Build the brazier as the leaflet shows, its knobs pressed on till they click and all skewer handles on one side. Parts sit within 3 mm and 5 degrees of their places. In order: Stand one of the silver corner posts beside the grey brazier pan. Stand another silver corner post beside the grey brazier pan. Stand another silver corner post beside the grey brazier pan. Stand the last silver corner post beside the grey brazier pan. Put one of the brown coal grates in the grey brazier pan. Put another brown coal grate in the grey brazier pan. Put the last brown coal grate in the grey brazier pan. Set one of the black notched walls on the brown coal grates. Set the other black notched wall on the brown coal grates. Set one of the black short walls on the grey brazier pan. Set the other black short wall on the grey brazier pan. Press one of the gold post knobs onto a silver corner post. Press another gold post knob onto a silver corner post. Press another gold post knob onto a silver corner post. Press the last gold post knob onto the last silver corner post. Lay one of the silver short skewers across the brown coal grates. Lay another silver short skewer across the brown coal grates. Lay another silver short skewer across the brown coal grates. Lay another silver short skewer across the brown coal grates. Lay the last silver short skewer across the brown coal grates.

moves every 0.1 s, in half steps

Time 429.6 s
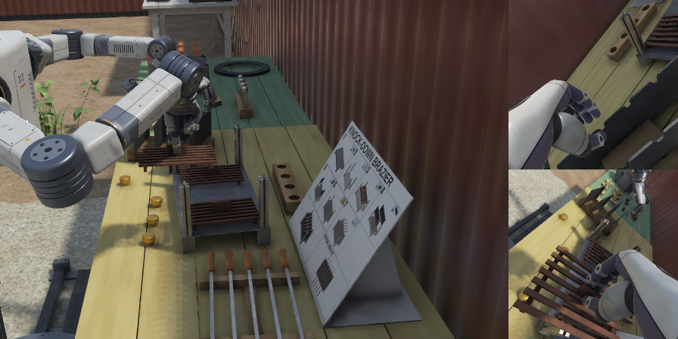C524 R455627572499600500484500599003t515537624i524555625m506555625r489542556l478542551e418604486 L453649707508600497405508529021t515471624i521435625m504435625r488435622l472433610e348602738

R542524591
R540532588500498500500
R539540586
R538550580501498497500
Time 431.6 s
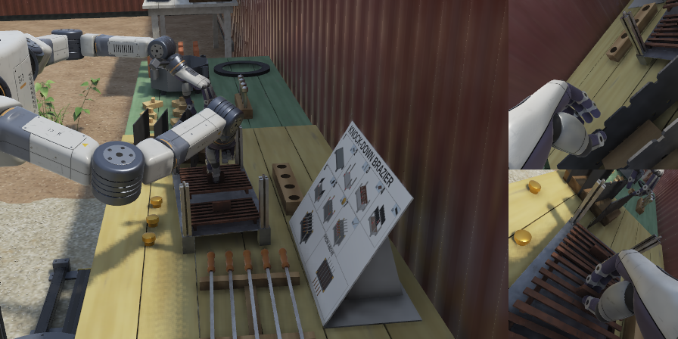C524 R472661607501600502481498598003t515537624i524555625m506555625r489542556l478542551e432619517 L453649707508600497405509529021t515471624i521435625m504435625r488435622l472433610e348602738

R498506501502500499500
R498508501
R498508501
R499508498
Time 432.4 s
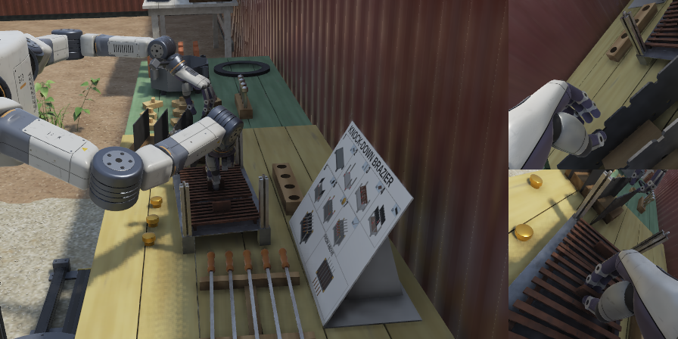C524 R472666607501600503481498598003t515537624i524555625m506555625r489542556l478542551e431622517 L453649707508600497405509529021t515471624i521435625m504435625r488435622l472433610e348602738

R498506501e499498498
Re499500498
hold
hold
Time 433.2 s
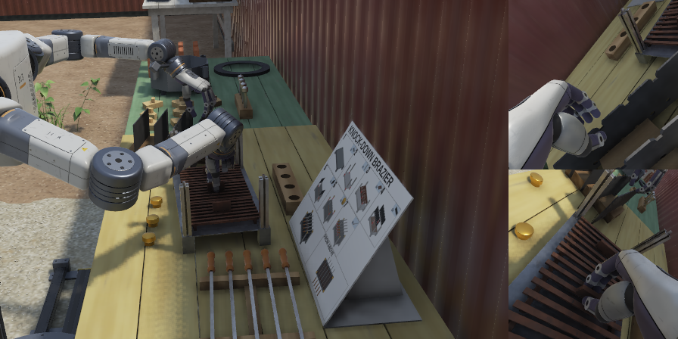C524 R472667608501600503481498598005t515536624i524555625m506556625r490543556l478542551e431622518 L453651707508600497405509529021t515471624i521435625m504435625r488435622l472433610e348602738

Rt500496500i500505500m500504500 L502558496502500499500
Rt500491500i500511500m500511500r500499502l500499502 L501560497
Rt500491500i500509500m500509500r500497503l500499503 L499552498t500494500i500505500m500504500r500505500l500506500
Rt500495500r500499506l501498505 L498538501
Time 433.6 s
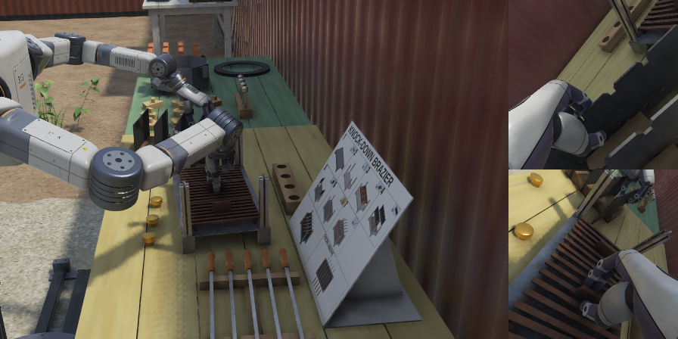C524 R472667608501600503481498598024t515527624i524566625m506566625r490540559l478541553e431622518 L454664707508600498405509529017t515469625i521437625m504437625r488437622l472436610e349605738

Rl501499503 L500526500i500505500m500504500r500505500l500506500
Rr500500503 L500512500t500495500i500505500m500504500r500505500l500506500
Rr500500502l500500502 L500504500t500495500i500505500m500504500r500505500l500506500
Rr500500502 Lt500495500i500505500m500505500r500505500l501506500
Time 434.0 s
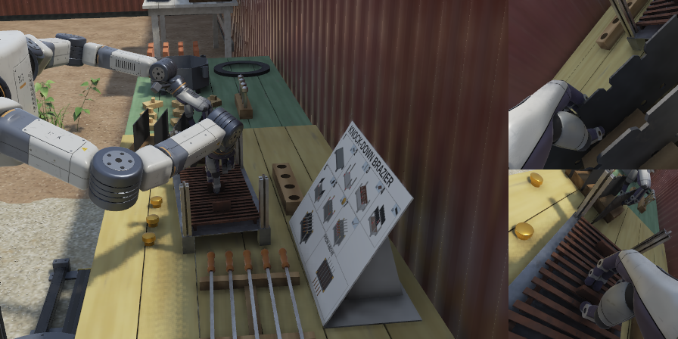C524 R472667608501600503481498598025t515527624i524566625m506566625r490540563l478540556e431622517 L454666707509600498405509529007t515463625i521442626m504442625r488442622l472442610e349606738

Rr500500502 Lt500495500i500506500m500505500r500505500l501505499
Rr500500502l500500502 Lt500500499i500506500m500505500r500505500
Rr500500502 Li500501499m500505500
Rl501500501 Lt501490497i500507497m500501499r500505500l500503500
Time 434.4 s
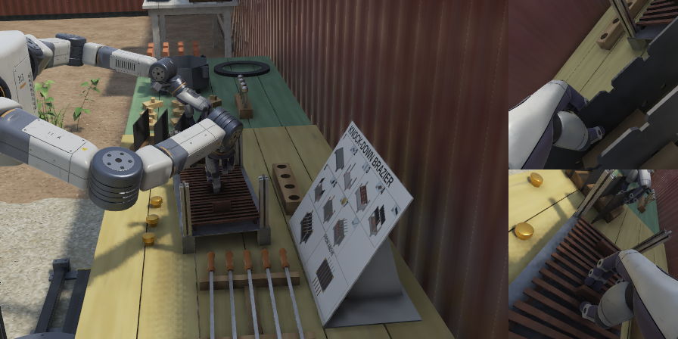C524 R472667608501600503481498598025t515527624i524566625m506566625r490540566l478540559e431622517 L454666707508600498405509529001t515463624i521446626m504448625r488449622l473447609e349606738

Rl501499501 Lt502472489i499513494m500504497
Lt505460479i498520490m501507495
Lt505460477i498524488m501509495r501506497
Lr501507496
Lt504463478
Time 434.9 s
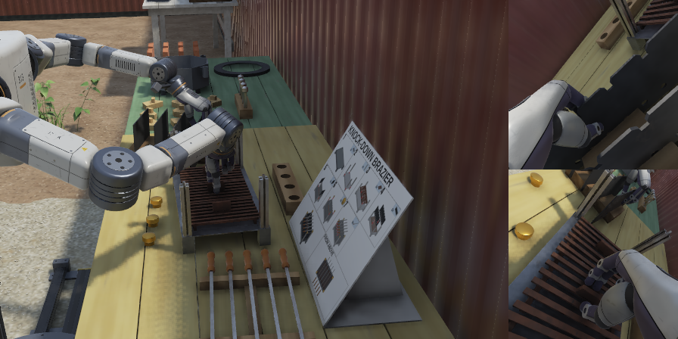C524 R472667608501600503481498598025t515527624i524566625m506566625r490540566l479539560e431622517 L454666707508600498405509529000t516458624i521445626m504447624r487450622l473450609e349606738

hold
L502498499
hold
hold
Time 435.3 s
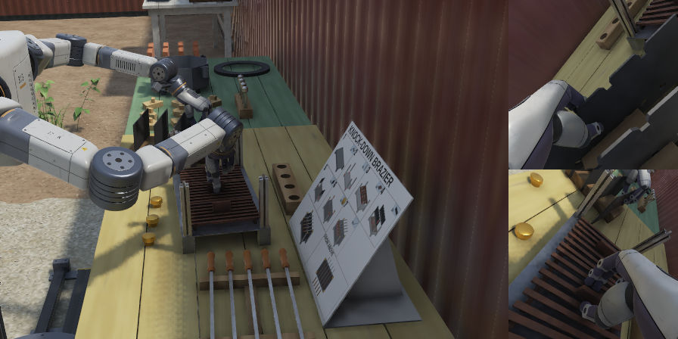C524 R472667608501600503481498598025t515527624i524566625m506566625r490540566l479539560e431622518 L454666707508600498405509529000t516458624i520445626m504448624r487451622l473450609e349606738

hold
R499490498 L499488498
R499476498 L499478498
R500462493502504499500 L500458500
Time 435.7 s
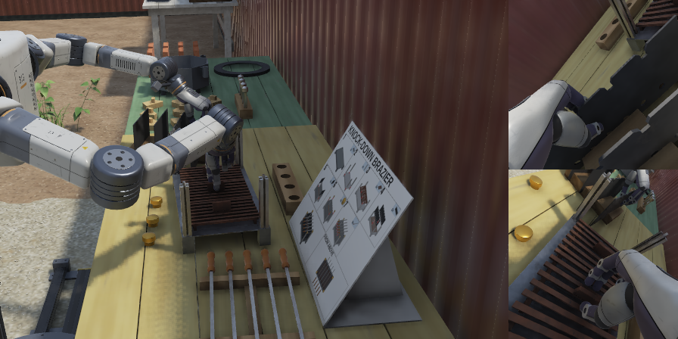C524 R472665608501600502481498598025t515527624i524566625m506566625r490540566l479539560e432621517 L454665706508600498405508529000t516458624i520445626m504448624r487451622l473450609e349606738

R499454482500508500500 L502438499e495480503
R495452459500514500500 L500418493e499476503
R494452439500522500500 L504410484501498497500
R495456424501528502500e473474423 L510414466500496496500
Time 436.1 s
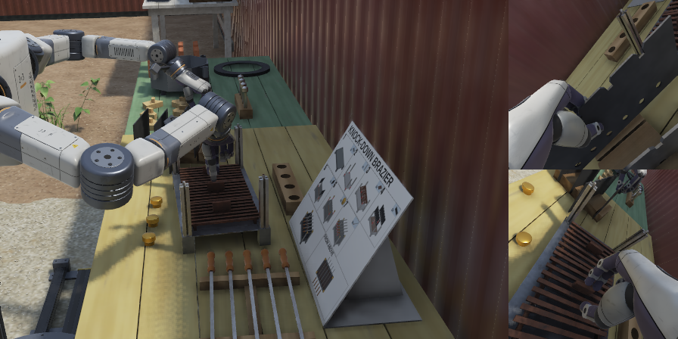C524 R471654598502600503494498600025t515527624i524566625m506566625r490540566l479539560e430617509 L454649705509600498405510528000t516458624i520445626m504448624r487452621l473450609e349602738

R495454417501530502500 L518418448499496494500t503463479i499526487
R495458412498532501500 L522426431499494494500
R495458412498532501500 L525434425500494493500
R495460412498534501500 L525442420500494493500
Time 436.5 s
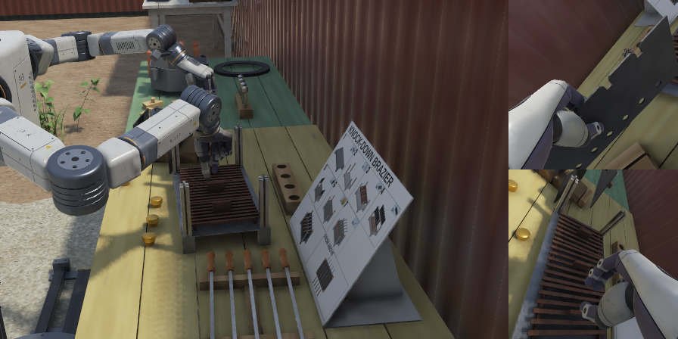C524 R470646582501600502515498599025t515527624i524566625m506566625r490540566l479539560e422611492 L459637693513599497404513525000t516458624i521445626m504448624r487453621l473450609e356603737

R495460412500534500500 L528444417499494491500
R495460412500532500500 L528450414501492490500
R495460412498532501500 L527454412501492490500
R495460412499532503500e444468445 L527458412499492491500e579508468
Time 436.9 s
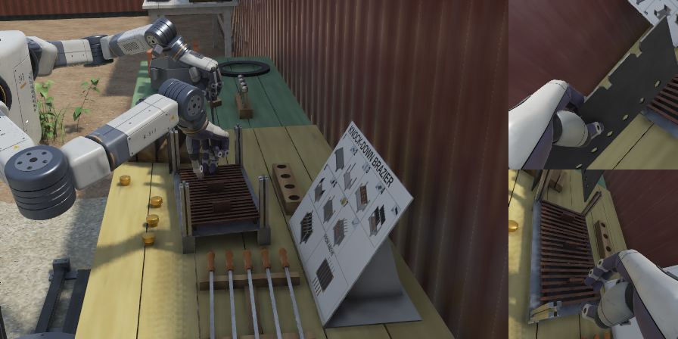C524 R470637562502600501541499591025t515527624i524566625m506566625r490540566l479539560e410606479 L466626673521598499404520519000t516458624i521445626m504448624r487453621l473450609e371606732

R493460413499532503500 L529462411499494491500e577502466
R495458412498534501500 L530466408501494490500e581502460
R495458412500534500500 L530466408501492490500t501463478e583504451
R495458412500532500500 L530470408501492490500e584502441
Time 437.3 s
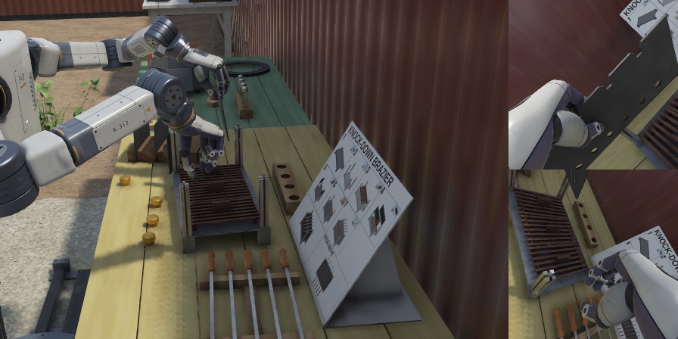C524 R469629546501600501560499580025t515527624i524566625m506566625r490540566l479539560e398600469 L472621656526597499405526515000t516458624i521445626m504448624r487453621l473450609e388607723

R494456415498532501500 L530472408501492490500e578498440
R494454418498532501500 L527478408501492490500e576496432
R495454420500530500500 L529480407501492490500e573496427
R494456427500528500500 L530484406501492490500e569498420
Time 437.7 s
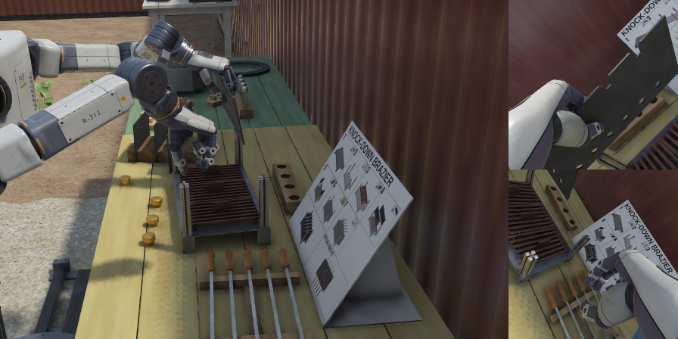C524 R468620528501600500576499564025t515527624i524566625m506566625r490540566l479539560e388596464 L479617637532595502406532509000t516458624i521445626m504448624r487453621l473450609e404607709

R497464439500522500500 L530486406503492489500e562498420
R498472457498516501500 L526492410501494490500e553498420
R498484473499510503500 L524496419501494490500e543498426
R497490488500504500500 L521502432502494492500e532500437
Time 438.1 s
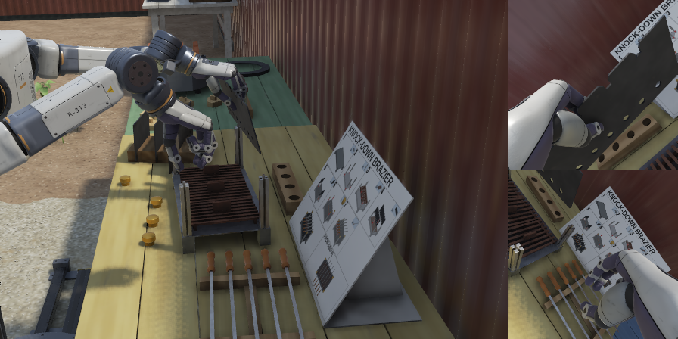C524 R467614518499600500584500554025t515527624i524566625m506566625r490540566l479539560e383594462 L486617616539592505408539504000t516458624i521445626m504448624r487453621l473450609e416607692

L515506447500496493500e523502449
L508510465500498496500e512506470
L503508482501498497500e506506483
Le501504495
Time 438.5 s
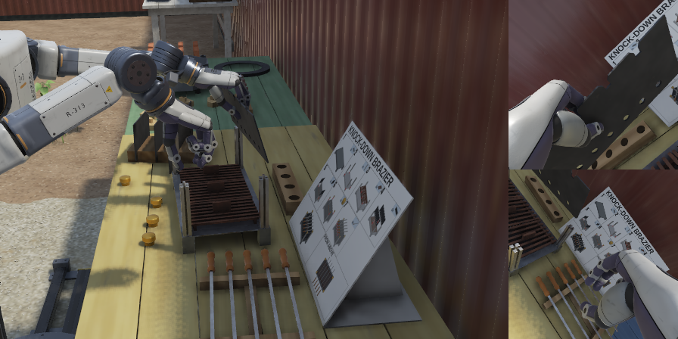C524 R467613518500600500584500554025t515527624i524566625m506566625r490540566l479539560e383594462 L488620609541591506409541502000t516458624i521445626m504448624r487453621l473450609e419608684

L497496499
Lt500464479i498527486r501504498
hold
hold
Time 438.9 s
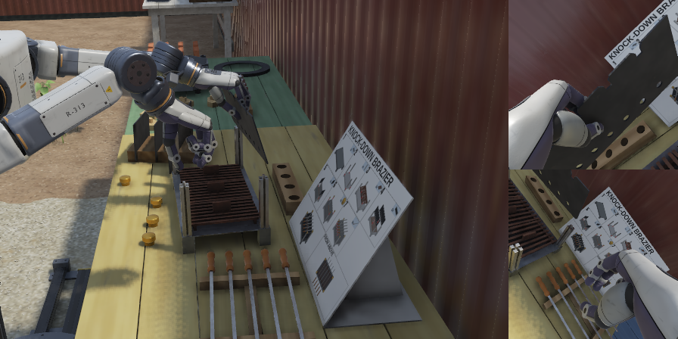C524 R467613518500600500584500554025t515527624i524566625m506566625r490540566l479539560e383594462 L488620609541591506409541502000t516458624i521445626m504448624r487452621l473450609e419609684

hold
R496500500
L496494500
hold
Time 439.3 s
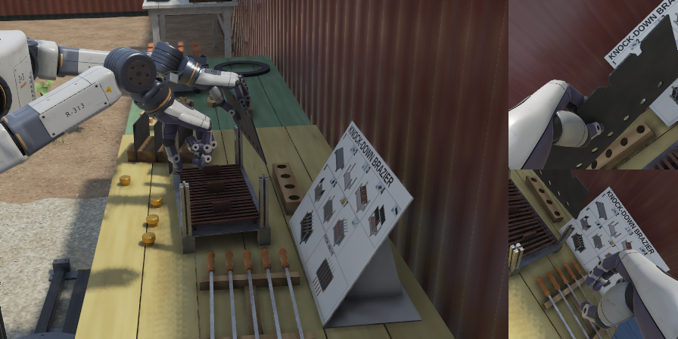C524 R467614518500600500584500554025t515527624i524566625m506566625r490540566l479539560e383594462 L488620609541591506409541503000t516458624i521445626m504448624r487452621l473450609e419609684

hold
hold
L497498499502502496500
L496504500503504494500
